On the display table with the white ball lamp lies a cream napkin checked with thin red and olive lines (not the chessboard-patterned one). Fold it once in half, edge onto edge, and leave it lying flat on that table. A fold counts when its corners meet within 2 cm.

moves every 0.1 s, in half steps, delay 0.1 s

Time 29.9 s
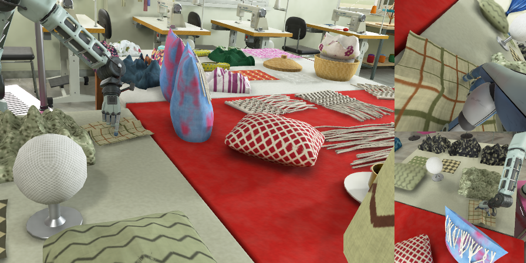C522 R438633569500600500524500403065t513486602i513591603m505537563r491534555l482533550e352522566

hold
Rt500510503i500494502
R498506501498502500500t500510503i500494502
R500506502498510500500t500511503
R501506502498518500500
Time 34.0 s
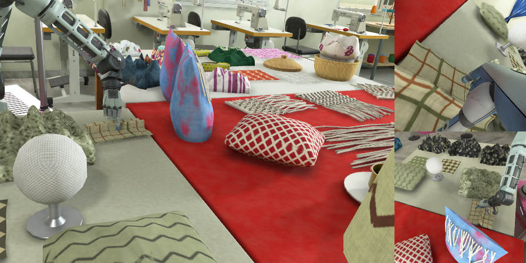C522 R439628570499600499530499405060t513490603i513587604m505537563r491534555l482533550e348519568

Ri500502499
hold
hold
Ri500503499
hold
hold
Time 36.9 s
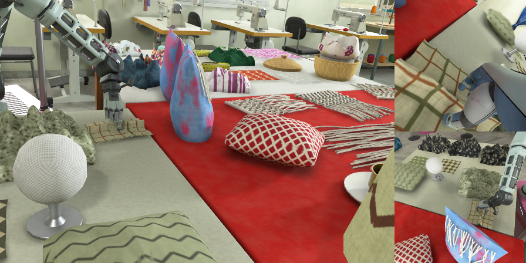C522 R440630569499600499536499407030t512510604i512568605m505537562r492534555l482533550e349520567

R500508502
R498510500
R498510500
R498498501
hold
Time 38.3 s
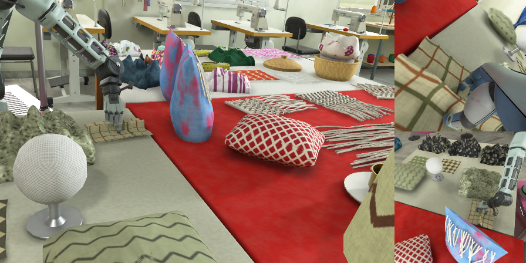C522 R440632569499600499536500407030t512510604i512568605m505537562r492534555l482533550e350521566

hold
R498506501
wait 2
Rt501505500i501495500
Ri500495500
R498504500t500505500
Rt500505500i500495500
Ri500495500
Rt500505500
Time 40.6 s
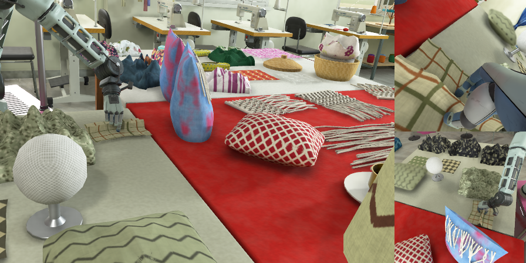C522 R440632569500600499537499407020t512512604i513552605m505537562r492534555l482533550e350520567

Ri500496500
hold
Ri501495500
Ri501495500
Ri501495500
Ri501494499
Ri501494499
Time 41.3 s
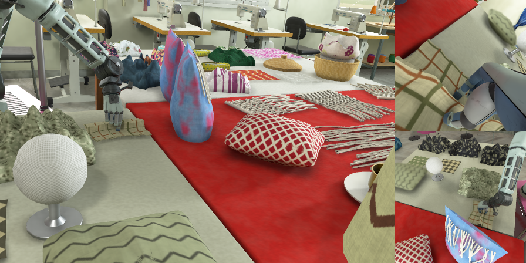C522 R440632569500600499537499407018t512512604i514547606m505537562r492534555l482533550e350520567

Ri501494499
hold
Ri501495498
Rt501508500
Rt501513499i501493497m500500497r500500498l501500498
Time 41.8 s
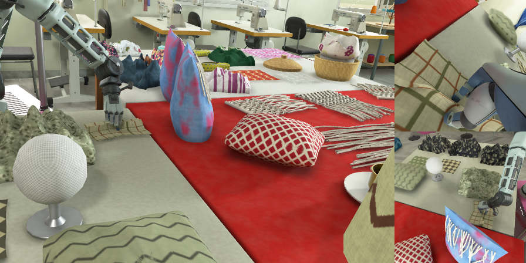C522 R440632569500600499537500407014t512512604i515540605m505537562r492534555l482533550e350521566

hold
Rt501507500i499504501m500500501r500500501l500500501
Rt501503500i499504502l500500501
Rt501507499i500499500m500500501r500500501
Rt501510499i500497499m500500497r500500497l501500498
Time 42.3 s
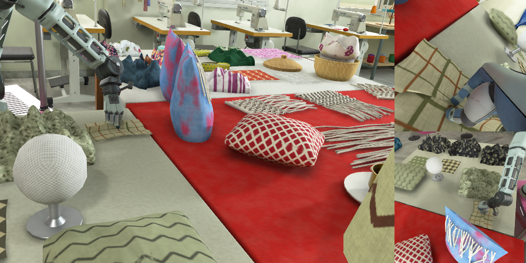C522 R440632570499600500537500407004t512519604i516534602m505537562r492534555l482533550e350521566

Rm500500497r500500497
Rm500500497
Rm500500497r500500498l500500498
Rt501509498r500500498l500500498
Rm500500497r500500498
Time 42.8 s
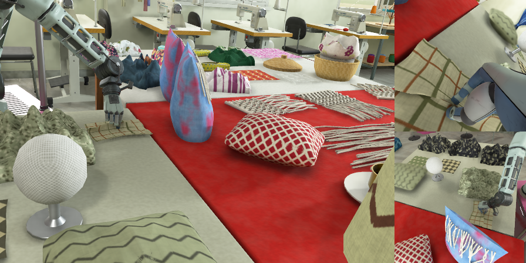C522 R440632570499600500537500407003t512520604i515534602m505537557r492534552l482533547e350520566

Rr500500498l500500498
Rm500500498r500501498l500501498
R500494500502502500500
R499484498506504501500
R500464494512504503500r500501499l500501499
R501434488517504506500
R508410475521506507500e456488485
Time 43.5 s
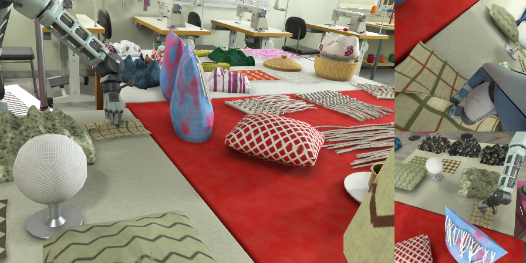C522 R440629569498600505535505406001t512522604i516534602m505537555r492535549l482534544e347519566

R520404447529512507500e467504461
R536422414533516508500e490528435
R552462387531516508500e524558415
R565508368529516507500e550586403
R572554355526520505500e568610402
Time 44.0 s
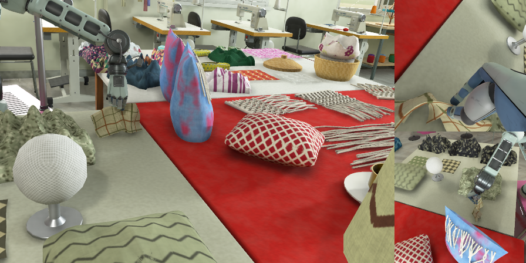C522 R448609552492595530523531408001t512522604i516534602m505537555r492535549l482534544e343524554

R570580365520520503500e573618417
R561588373516516502500e569618431
R552572387512510501500e558606449
R536540392e544586464
R519516393
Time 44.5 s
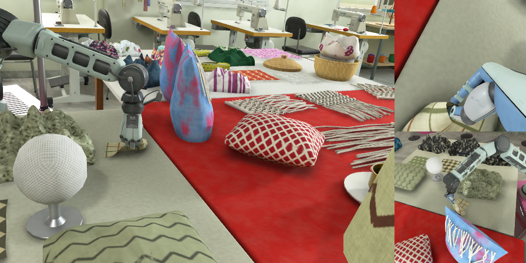C522 R465628518495587549509549413001t512522604i516534602m505537555r492535549l482534544e361554533

R504502402
R493500414
R489502431
R491504454
R495500480
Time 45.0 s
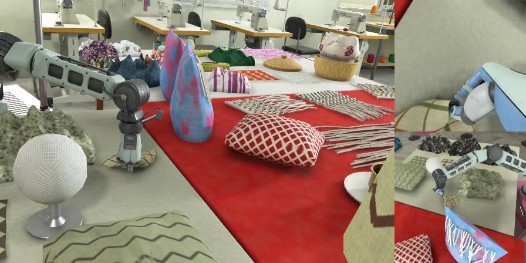C522 R467631492495587550508550414001t512522604i516534602m505537555r492535549l482534544e366567528

R499498496
hold
R500498502
hold
hold
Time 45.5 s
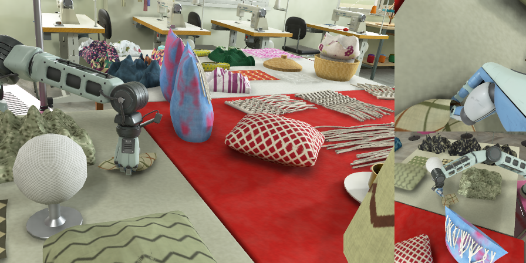C522 R466631489495587549508550414001t512522604i516534602m505537555r492535549l482534544e366569527

Ri501498499
Rt501503500i499507502m500500502r500500502l500500501
Rt500499500i497519503m500500505r500499505l500499503
Rt500497500i497522503m500499507r500500504l501498506
Ri497521501m500500505r500500503
Ri499512500m500500502r500500502
Rm500500501l500500501
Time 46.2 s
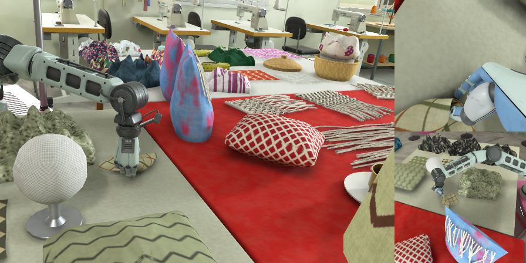C522 R466631490495587549508549414011t512521604i513552605m505536561r492535553l482533549e366568527

Ri499506501m500500501
R500498500i499506501r500500501
R500494500i499507501
R499488496i499507501
R500482492i499507501r500499501
R501474490498502500500i500501500
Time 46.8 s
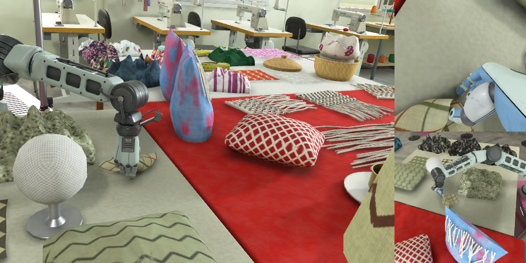C522 R467630489495587549508549413017t512519604i513560606m505536562r492534555l482532550e367568527

R501464488492502498500i500497500
R499454489486506498500e498480510
R499448498475512500500
R499448512469516500500
R497452528467518500500
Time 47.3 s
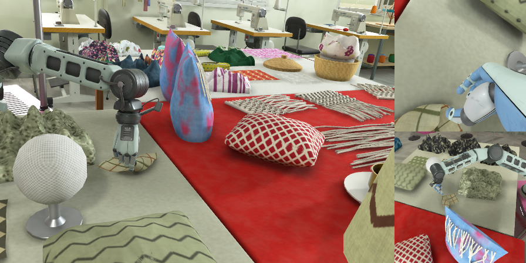C522 R467620486498592540504540408016t512519604i512560606m505536562r492533556l482532550e367563530

R495462534467518500500
R496470538468518502500
R497482536468518502500
R497490526470514505500
R498494516476510504500
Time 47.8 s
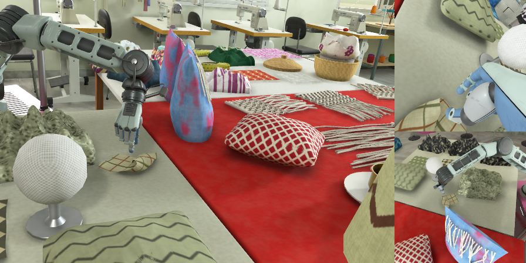C522 R466612493502599511488511401016t512519604i512559606m505536562r492533556l482532550e366548542

R500498508487504503500
R499496504
hold
hold
hold
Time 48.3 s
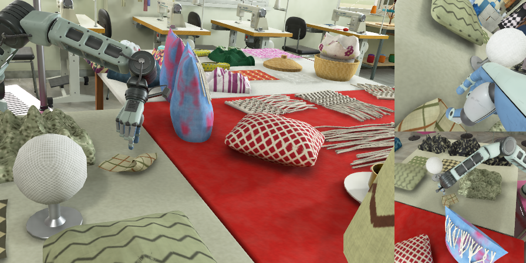C522 R466612495500600499484499401016t512519604i512559606m505536562r492533556l482532550e368546547

R492496508501504494500t500501500i500495499e487494495
R485496519503510488500t500509500i500493499e476482496
R477504533503514482500t500510501e468470502
R472518544504518478500i500495500
R469532550506520477500t500503500i500496500
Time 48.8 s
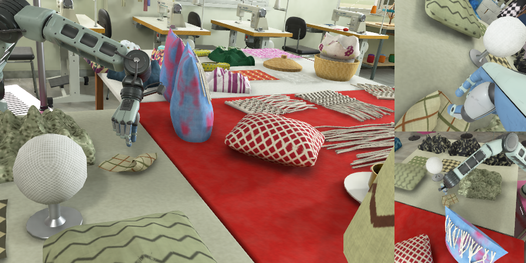C522 R463613500510600501476503403006t512527605i513553605m505536562r492533556l482532550e363542547

R471544548506520477500t500502500i500496501
R477554540505518479500t501506498i501496499
R482556529504514483500t501515495i502487495m500500498r500500498l500501499
R488552515502508490500t500501500i500499500m500500501r499500500l500500501e498506491
R496540507t499496501m500500501l500500501
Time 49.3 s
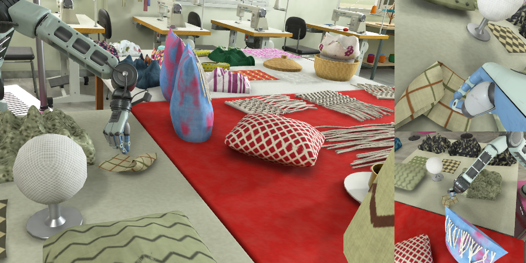C522 R457626510528596502463513408000t513536603i514545604m505536561r492533555l482533549e357535549

R506528501m500500501r500500501l500500501
R511516497500500500500t500497501
R518506492
R525500492
R527496492i500501500
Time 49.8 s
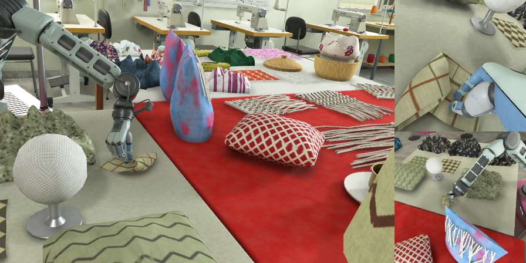C522 R460632509529596502462513408000t512530605i513548606m505536562r492533556l482533550e360539547

R527494490
R526488488
R525484490
R525478490
R527476490
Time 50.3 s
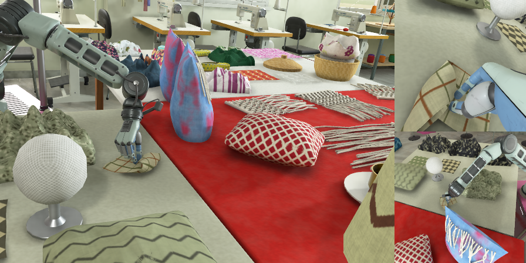C522 R468630506529596502462514408000t513530605i513549606m505536562r492533556l482533550e365544546

R528478487e516522494
R530480487
R533482486
R535484486
R529488483
